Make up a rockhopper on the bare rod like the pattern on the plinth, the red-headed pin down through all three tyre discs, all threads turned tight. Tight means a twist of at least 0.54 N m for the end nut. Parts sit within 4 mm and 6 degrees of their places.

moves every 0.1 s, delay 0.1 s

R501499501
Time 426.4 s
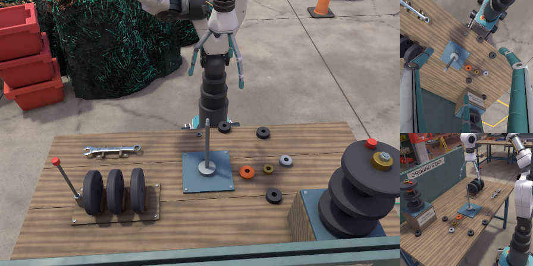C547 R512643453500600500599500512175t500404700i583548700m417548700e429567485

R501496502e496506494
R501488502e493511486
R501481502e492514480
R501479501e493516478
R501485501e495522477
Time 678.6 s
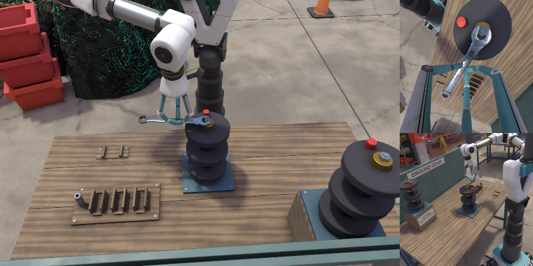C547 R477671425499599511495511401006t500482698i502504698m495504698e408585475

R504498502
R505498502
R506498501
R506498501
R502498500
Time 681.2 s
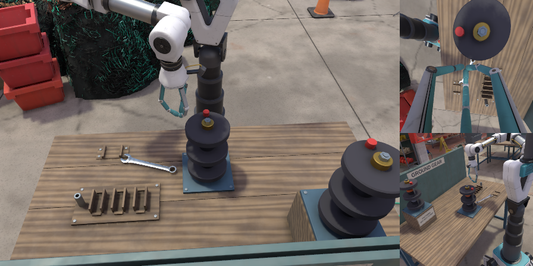C547 R478671433503599510460511409001t500489699i505502700m495501701e403583479

Rt500505500
R501499501t500502500i501502499m499502499
R500500501500498500500t500495500i506504499m494504499
R497501501500494500500t500489500i510506499m490506499
R493504502499487500500t500484500i514508500m486508500
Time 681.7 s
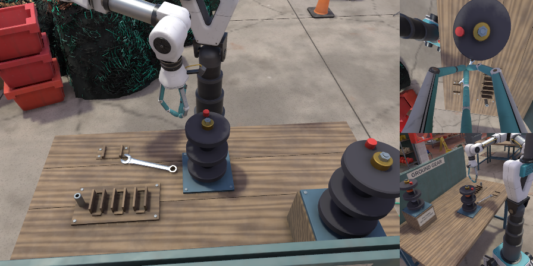C547 R478671434503599510461511409006t500490700i508505700m492504700e402583479

R488507503499479500500t500484500i515508500m486509500
R483511504499469500500m490506500
R480514504499462500500
R479517503499457500500e486515507
R480520504499455500500e487514507
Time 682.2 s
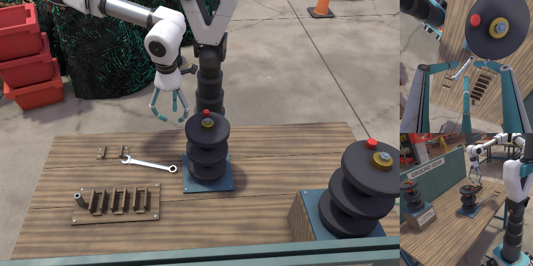C547 R472675434500600509493509401043t500471700i524514700m476514700e399587481

R482523504499453500500e487515507
R484525504499453499500e487517507
R486528504499453499500e487520507
R487528503499453499500e488519507
R487529503499453499500
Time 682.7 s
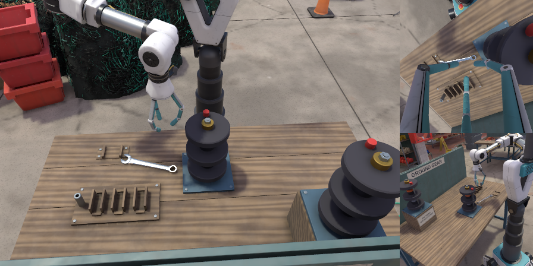C547 R463685435496600506558508419044t500471700i525514700m476514700e393593483

R487529503499453499500
R487529503499453498500e489516509
R487529503499453498500
R487529503499453498500
R487530504499454499500
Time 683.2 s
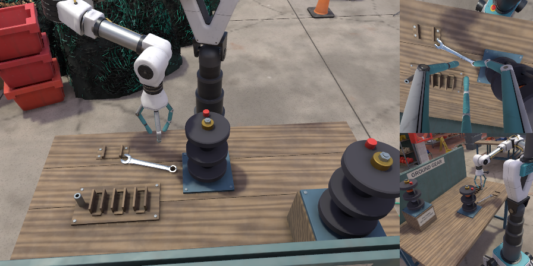C547 R457698436496600502597505477044t500471700i525514700m476514700e389601487

R486528503499454499500
R485528503500453499500
R484527503500453499500e491511510
R483527503501453499500e492509509
R483526503501453499500e492508509
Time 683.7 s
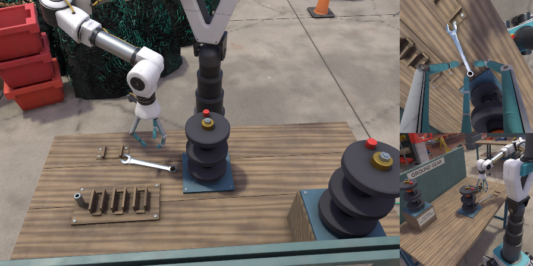C547 R450711437497600499589503545044t500471700i525514700m476514700e384608491

R483525502501454499500e493507508
R485524503500458499500e494505507
R487520502500464499500e495504506
R490514502500472500500e496504505
R493509502500480500500
